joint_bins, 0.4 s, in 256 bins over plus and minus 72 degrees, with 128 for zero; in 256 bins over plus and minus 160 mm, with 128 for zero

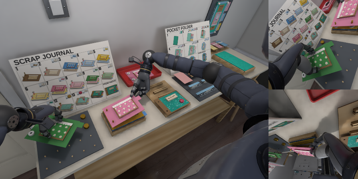R joints 72 29 -77 65 121 -91 98, 523 -56 81, -52 85 -12, -9 -20 -98, 0, tips 14 40 124, 24 51 125, 6 53 124, -10 42 56, -22 41 51. L joints 63 74 -64 112 82 -55 2, 509 300 94, 0 0 -100, -83 56 0, 57, tips 14 -11 125, 24 -81 126, 7 -85 125, -10 -43 56, -22 -41 51. Torso joints 603. Base. Camera 106 206 598, 61 -39 -69, -50 -86 6

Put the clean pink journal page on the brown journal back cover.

127 128 127 127 128 129 127 0 128 128 128 128 128 128 128 128 128 128 128 128 128 128 128 128 128 128 128 128 128 128 112 128 128 128 128 128 128 128 128 128 128 128 128 128 128 128 129 128 128 128
